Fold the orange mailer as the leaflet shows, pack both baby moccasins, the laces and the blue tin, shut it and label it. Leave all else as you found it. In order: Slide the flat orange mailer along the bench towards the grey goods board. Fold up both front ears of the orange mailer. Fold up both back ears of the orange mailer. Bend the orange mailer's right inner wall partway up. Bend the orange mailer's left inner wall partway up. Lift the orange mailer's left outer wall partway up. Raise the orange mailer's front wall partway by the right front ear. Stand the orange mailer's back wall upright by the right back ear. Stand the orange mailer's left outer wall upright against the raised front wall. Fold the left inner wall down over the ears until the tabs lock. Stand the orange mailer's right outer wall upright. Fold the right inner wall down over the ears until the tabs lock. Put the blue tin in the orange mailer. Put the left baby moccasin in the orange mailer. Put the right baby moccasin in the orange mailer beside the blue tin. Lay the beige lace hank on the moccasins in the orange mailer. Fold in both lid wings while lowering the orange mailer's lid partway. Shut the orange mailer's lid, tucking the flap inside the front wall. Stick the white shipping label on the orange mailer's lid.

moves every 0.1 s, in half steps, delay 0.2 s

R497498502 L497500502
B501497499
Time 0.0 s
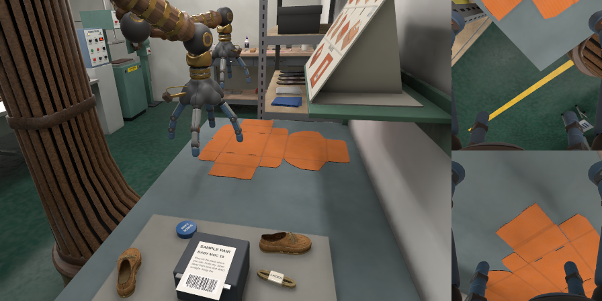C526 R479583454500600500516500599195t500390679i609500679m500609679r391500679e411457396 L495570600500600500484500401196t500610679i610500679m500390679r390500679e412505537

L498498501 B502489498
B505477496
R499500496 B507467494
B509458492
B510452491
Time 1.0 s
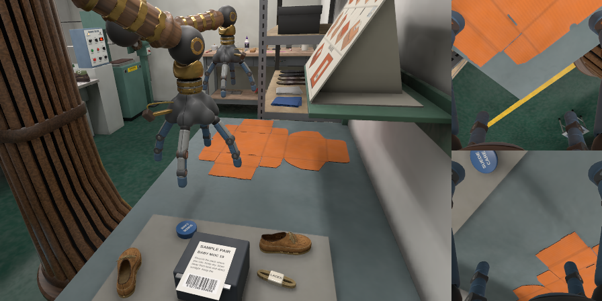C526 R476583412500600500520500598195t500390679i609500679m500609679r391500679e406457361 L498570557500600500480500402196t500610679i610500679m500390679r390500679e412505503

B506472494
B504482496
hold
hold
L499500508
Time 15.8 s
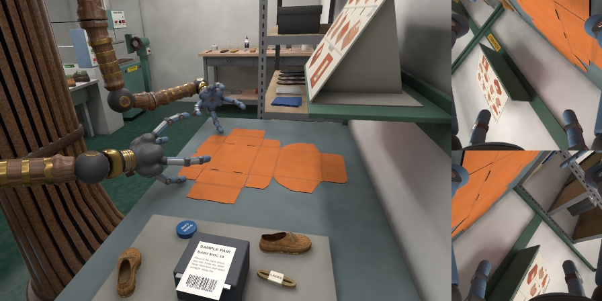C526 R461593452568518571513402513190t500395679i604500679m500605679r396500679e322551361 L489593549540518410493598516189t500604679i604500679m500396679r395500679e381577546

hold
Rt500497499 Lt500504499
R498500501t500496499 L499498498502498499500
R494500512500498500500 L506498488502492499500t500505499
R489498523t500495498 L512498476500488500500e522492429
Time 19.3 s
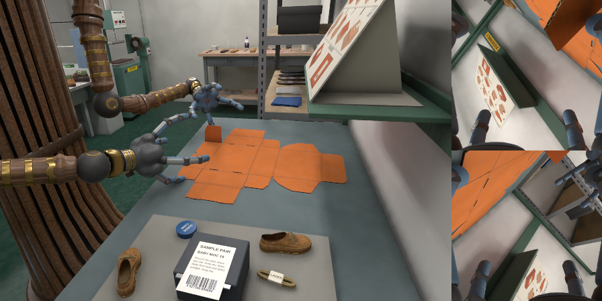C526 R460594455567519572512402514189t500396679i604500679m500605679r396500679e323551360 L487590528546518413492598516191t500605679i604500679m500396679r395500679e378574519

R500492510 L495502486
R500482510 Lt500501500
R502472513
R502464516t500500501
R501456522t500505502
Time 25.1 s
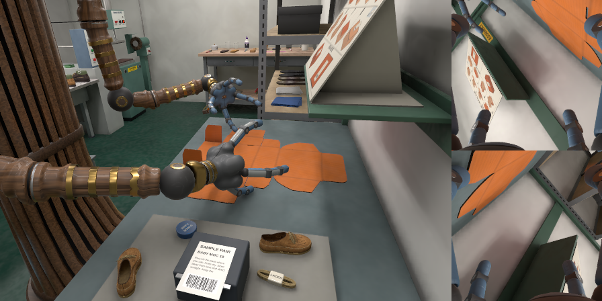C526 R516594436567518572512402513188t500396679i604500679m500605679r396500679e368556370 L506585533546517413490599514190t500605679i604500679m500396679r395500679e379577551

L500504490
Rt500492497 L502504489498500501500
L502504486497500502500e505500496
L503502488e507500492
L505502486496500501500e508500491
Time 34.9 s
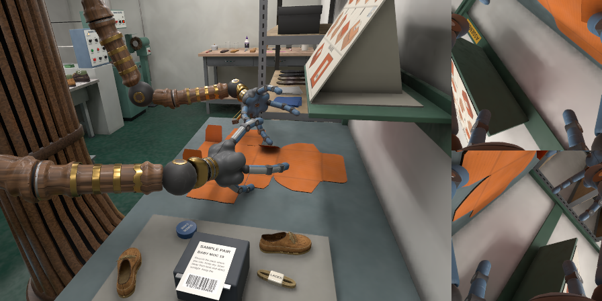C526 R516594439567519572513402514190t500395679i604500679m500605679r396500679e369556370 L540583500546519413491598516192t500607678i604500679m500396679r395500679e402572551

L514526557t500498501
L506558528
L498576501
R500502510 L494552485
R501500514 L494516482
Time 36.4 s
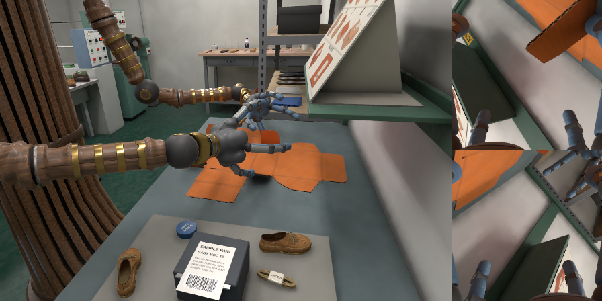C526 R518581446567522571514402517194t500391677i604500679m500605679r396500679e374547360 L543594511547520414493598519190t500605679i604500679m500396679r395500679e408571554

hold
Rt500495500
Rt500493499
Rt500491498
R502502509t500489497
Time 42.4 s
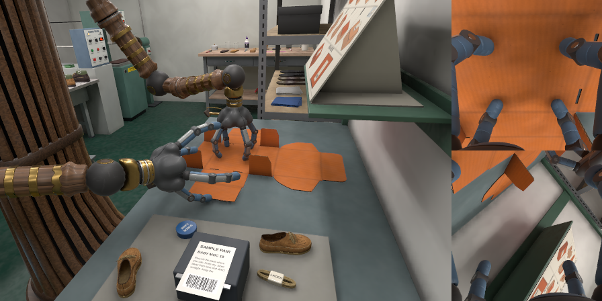C526 R485590425579520558515402514195t500386676i604500679m500605679r396500679e332552359 L503617499500600500451501587119t500570679i570501678m501431679r431501679e421564561

R505474541t500512504e514500499 Lm498497501
R507476547t500514505e511512512
R509480550t500515505e506526525
R508484548t500513504e496540538 Li501497502
R509490546e483556547 Lm500497500r501495501
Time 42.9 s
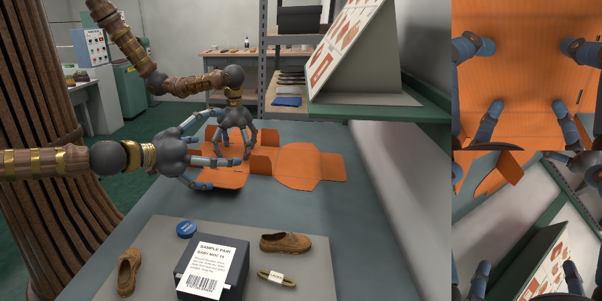C526 R486582430579522557516403517193t500392678i604500679m500605679r395500679e341539345 L503617499501600500451501587120t500570679i568501679m498431679r428501679e421564561

R506498525e459572560 Lt500499499i502497502m501497500r501495501
R496502491t500496500e429576562 Li502497502r501495501
R486506458t500496499e415570563 Li502497502r501495501
R482520439t500496499e419562565
R484542445t500497499e438558568
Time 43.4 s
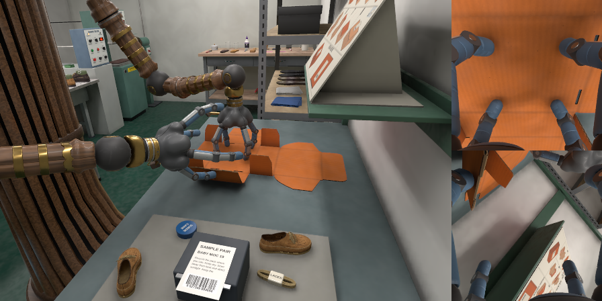C526 R487581433579520558516402512184t500401681i604500679m500605679r396500679e343539346 L504617500500600499451501587120t500569678i569500679m500430679r430500679e421564561

R492564466t500497499e464558569
R500562493e487546557 Li503498502
R506538518e506524528 Lm500499500r502496501
R508512534e515504504
R508500538e520496493 Lm500499500
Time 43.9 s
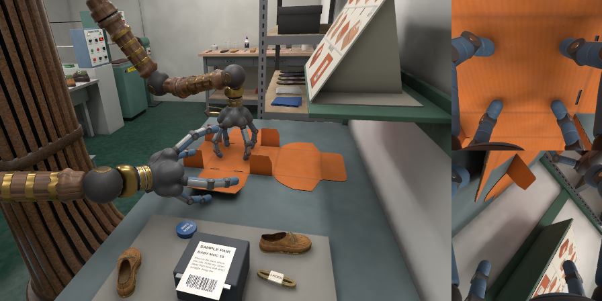C526 R484593423579518559514402510189t500396679i604500679m500605679r395500679e329555363 L504617500500600499451501587120t500569678i569500679m500430679r429500679e421564561

R506486532e520488483 Li503497502r502496502
R506468525e520476466
R507456522e526466454 Li504497502
R509456528e535460450
R508460538e546460454 Lt500501501
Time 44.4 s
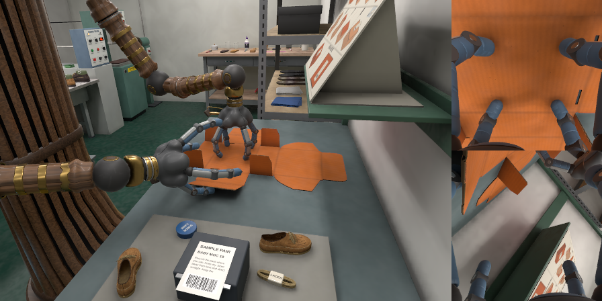C526 R486589431579518558515402511190t500395679i604500679m500605679r395500679e334553361 L504617500500600500451500587120t500569678i569500679m500430679r429500679e421564561

R510466547e553462461
R512474551e559466469 Li505497502m501499500
R513484552e560474481 Lr503496502
R513494552e555488494
R513504548e543502508 Lm500500501
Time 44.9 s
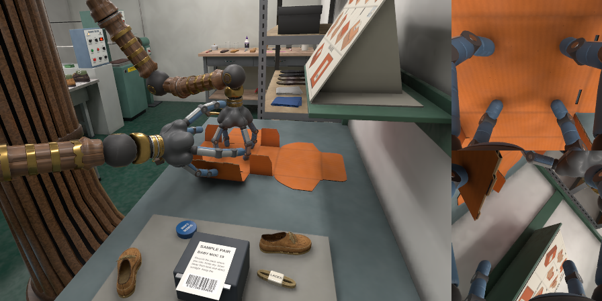C526 R489580442579519558515402511190t500395679i604500679m500605679r395500679e348540347 L504617500500600500451500587121t500570679i569500679m500430679r430500679e421564561

Re515512514
R497500492t500502501 Li505497502
R489498461 Lr502495501
R485504446 Li505496502m499500500
R486518443t500502500
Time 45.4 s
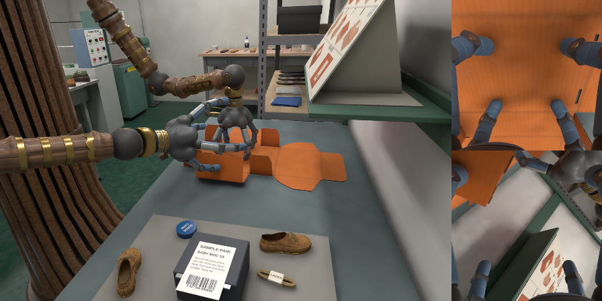C526 R490580446579519558515402512190t500394679i604500679m500605679r395500679e357536345 L504617500501600500451501587121t500570679i570500679m501430679r430500679e421564561

R488530449t500502500
R491528464t500501500
R497514485t500499500 Lm499501500
R500504497
hold
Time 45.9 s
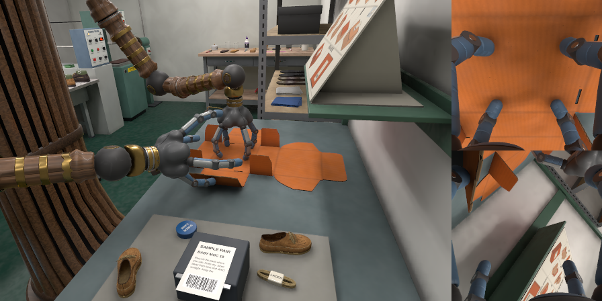C526 R487585433579518559515402511188t500397679i604500679m500605679r395500679e337549356 L504617500500600500451501587121t500570679i569500679m500429679r430500679e421564561

Li506496503
hold
Lm499502500r503495501
R501502502 Li507496502
hold
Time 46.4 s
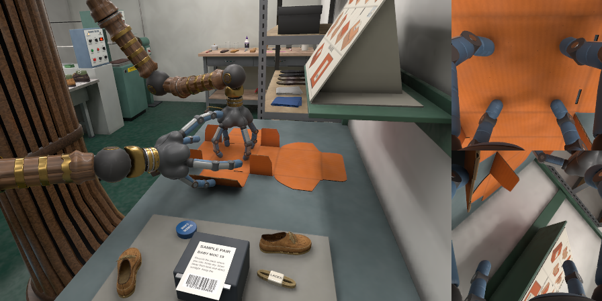C526 R487586433579518558515402511190t500395679i604500679m500605679r395500679e336550356 L504617500500600500451500587121t500570679i569500679m500430679r430500679e421564561

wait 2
Lm500501499
Re492514516 Li507496501
Re484526532 Lr502496501
Re483530537 Lm500499500
Re484530542 Lm500499501r502496501
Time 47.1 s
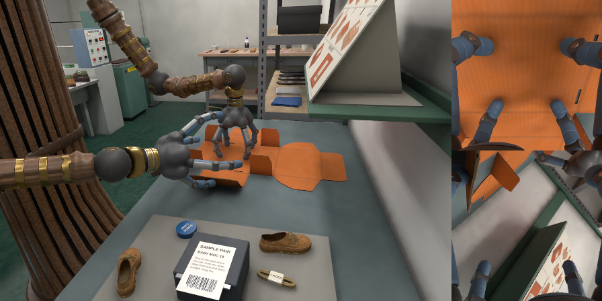C526 R487586433579518559515402511190t500395679i604500679m500605679r395500679e336551358 L504617500500600500451500587119t500570679i570500679m500431678r431500679e422564561

Re481532549
Re483534555
Re487532549
Li507497502m500499500
Lt500499499
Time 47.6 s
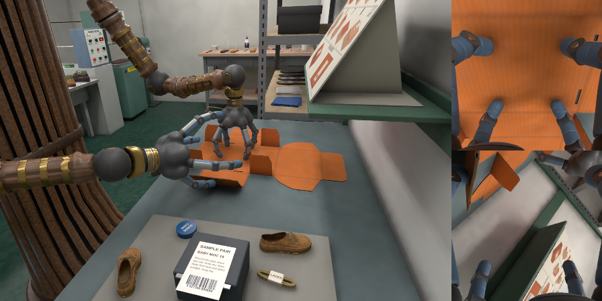C526 R487586433579518558515402511190t500395679i604500679m500605679r395500679e330560370 L504617500500600500451500587120t500570679i570500678m500431679r430500679e421564561

hold
Lm500498501
hold
R500496500t500503500i497500500m500497500r503500500 L494526495
R498470491495500506500t500509500i492500500m500492500r508500500 L494500495
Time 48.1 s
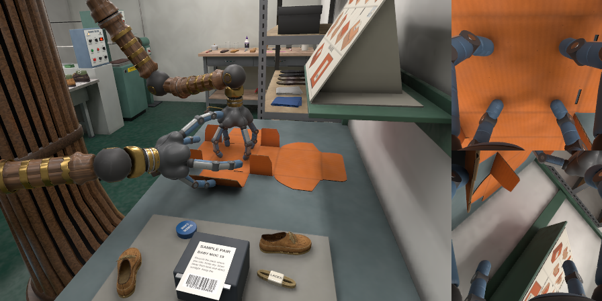C526 R487586433579518559515402511190t500395679i604500679m500605679r395500679e330562373 L504617500500600500451500587119t500569678i570500678m500431679r430500678e421564561

R495442484491500512500t500512500i488500500m500488500r512500500e509460438 L494468495r501496501
R492428486491500514500t500510500i489500500m500489500r511500500e506472464 L496438498t500501501i503499501r501499501
R494436502489502518500t500506500i489500500m500489500r511500500e516492491 L496418505i496502499m500500499r499503499
R498448521485502521500t500504500i488500500m500488500r512500500e535508507 L497414510496502498500i494503498
R506464535483502525500t500505500i488500500m500488500r512500500e555520521 L503416520492502496500t500506500i501502499m500494500r492503500
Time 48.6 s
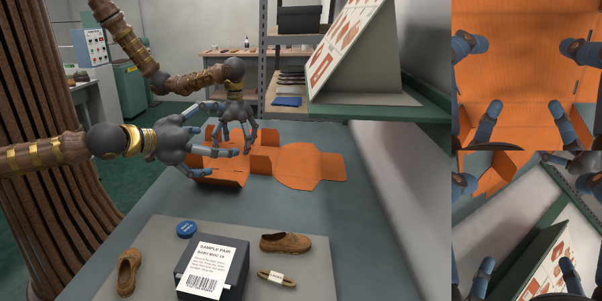C526 R486574430577530557524404517164t500408679i591500679m500591679r409500679e330556364 L503609499500600500451500587121t500570679i576497680m500429679r431497680e423563561

R512478551481504529500t500507500i488500500m500488500r512500500e578528539 L509418543481502491500t500512500i510501499m500488500r487501500
R515490558480504530500t500508500i488500500m500488500r512500500e589530551 L514426557475502489500t500516500i516500500m500484500r483501500
R511496556482504526500t500509500i488500500m500488500r512500500e588520542 L511444556475502489500t500518500i517500500m500483500r482500500
R509498550485502521500t500509500i495500500m500495500r505500500 L511458552476500491500t500514500i514500500m500486500r486500500
R509498546485502521500t500509500i495500500m500495500r505500500 L510466547477500489500
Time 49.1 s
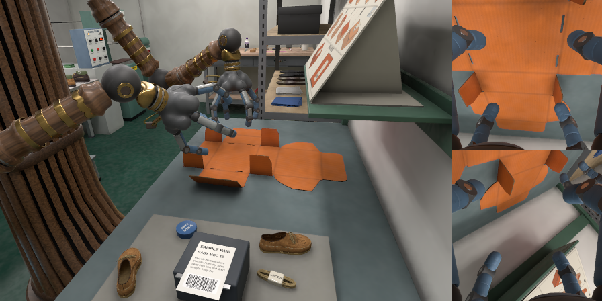C526 R489568441567557548548418531135t500418679i573500679m500573679r427500679e347561371 L506587508507599485454517587149t500584679i584500679m500416679r416500679e422562567

R510502545485502521500t500509500 L510468547477502489500
R510504545485502521500t500499500i499500500m500499500r501500500e595474497 L510470547477502489500
R510506547485502521500t500505500i490500499m500490499r510500499e605452480 L511474549476502488500i502500500m500498500r498500500
R512508551484502522500t500502500i499500500m500499500r501500500e620430471 L511480552475502486500t500506500i507500500m500493500r492500500
R515510551483502525500t500505500e630420481 L510484555473502487500t500509500i510500500m500490500r490500500
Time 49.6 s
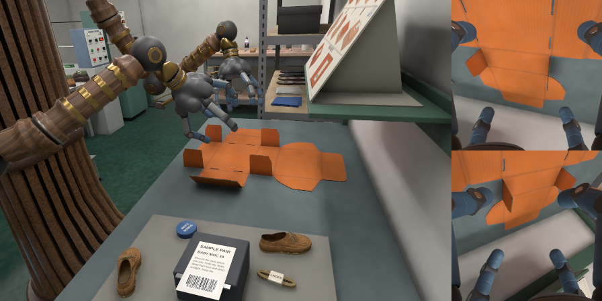C526 R492569453554575538564434540120t500428679i567500679m500567679r433500679e371558374 L510577520517592463458540581171t500595679i595500679m500405679r406500679e413566572

R516516553482502526500t500503499e627430511 L511490556472502486500
R519522556482502526500t500503500e616446539 L514496559469502485500
R521532559481502529500e608454562 L515502561467502485500
R523540558480502530500e603454576 L516506563468500484500
R523548558480502530500e596454586 L515514564468500484500
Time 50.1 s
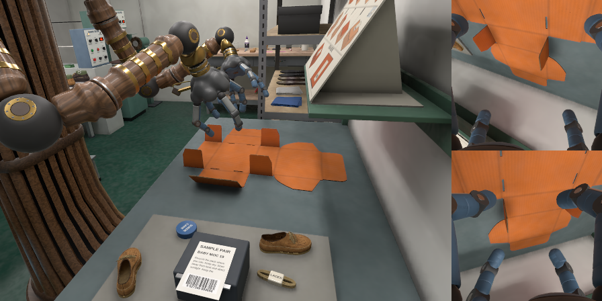C526 R496575467534592522578460547112t500434679i566500679m500566679r434500679e404540374 L514574535527575440467566567190t500605679i605500679m500395679r395500679e403569574

R524552557480504530500 L515518564465502483500
R522566551481504529500 L515520561465502483500
R518582544483502525500 L517520560467502482500
R510596527489500515500 L515520558468502484500
R504604509e500516544 L514520559468502484500
